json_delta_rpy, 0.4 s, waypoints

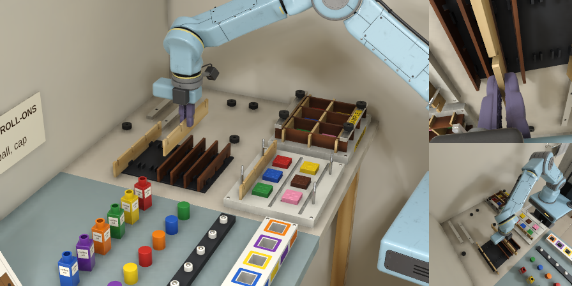R 668 159 123, 0 -1 -100, 99 13 0, 5. Camera -123 1366 855, 45 -75 -48, -86 -52 1

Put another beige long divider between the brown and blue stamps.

{"arm": {"position": {"x": -160.2, "y": -27.7, "z": -1.2}, "rotation": {"roll": -0.5, "pitch": 0.0, "yaw": 0.0}, "grip": 0.00}}
